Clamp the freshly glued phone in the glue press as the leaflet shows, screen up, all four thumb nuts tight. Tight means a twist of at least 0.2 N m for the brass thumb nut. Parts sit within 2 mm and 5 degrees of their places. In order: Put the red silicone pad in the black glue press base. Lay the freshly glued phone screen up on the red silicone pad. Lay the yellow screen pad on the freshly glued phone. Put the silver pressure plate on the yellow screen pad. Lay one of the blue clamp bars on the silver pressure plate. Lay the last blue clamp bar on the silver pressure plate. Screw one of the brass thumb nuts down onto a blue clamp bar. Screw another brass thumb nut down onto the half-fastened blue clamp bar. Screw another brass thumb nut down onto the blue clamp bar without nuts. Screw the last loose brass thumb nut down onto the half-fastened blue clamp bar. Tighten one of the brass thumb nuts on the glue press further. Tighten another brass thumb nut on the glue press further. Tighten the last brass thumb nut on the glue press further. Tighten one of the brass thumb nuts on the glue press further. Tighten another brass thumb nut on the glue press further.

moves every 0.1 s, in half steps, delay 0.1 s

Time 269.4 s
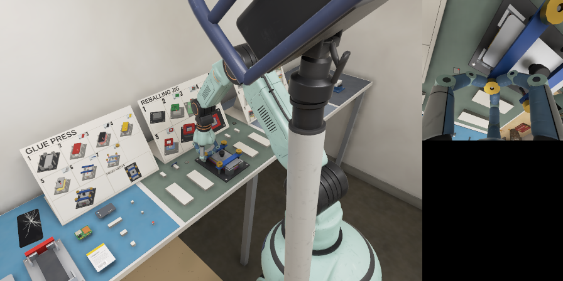C536 R494694486500600500569500428019t500481631i516506631m488511631e527569435

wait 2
Rt500511493i484494489m512484487
Rt500504498i493498497m504494497
Rt500499500i501500500m499500500
Rt500497500i502502500m497501500
Rt500497500i502502500m497500500
hold
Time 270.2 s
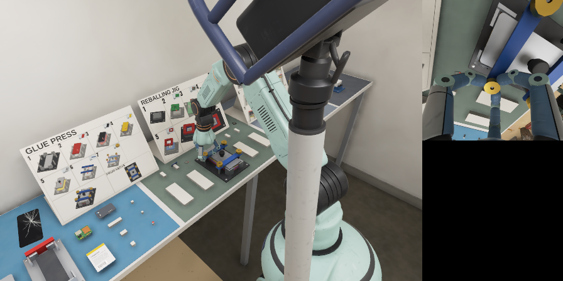C536 R494693486500600500565500424024t500479632i518507632m488514632e527569435

hold
Rt500501500m499499499
R500500500500492500500
R500500500500450500500m499499499
R500498500500408500500
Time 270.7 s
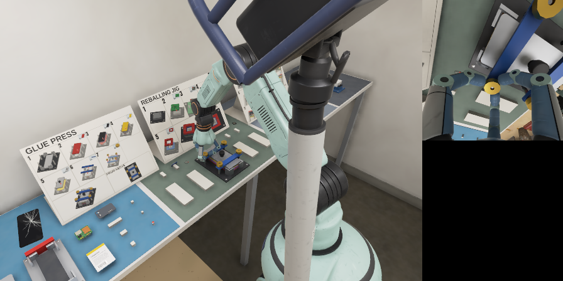C536 R494693486500600500570500429026t500478632i519508632m485514632e527569435

R500500500500390500500
R500500500500384500500
R500500500500382500500m501501500
R500500500500384500500
R500500500500384500500
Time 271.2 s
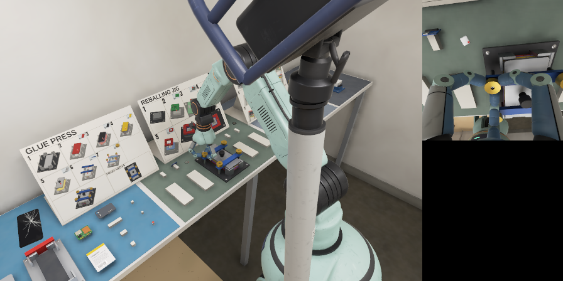C536 R494693486500600500597500526026t500478632i519508632m485514631e527569435

R500500500500384500500
R500500500500386500500m498500501
R500500500498386499500
R500500500498384499500i501501500
R500500500500392500500t500505501i495500501m501494501
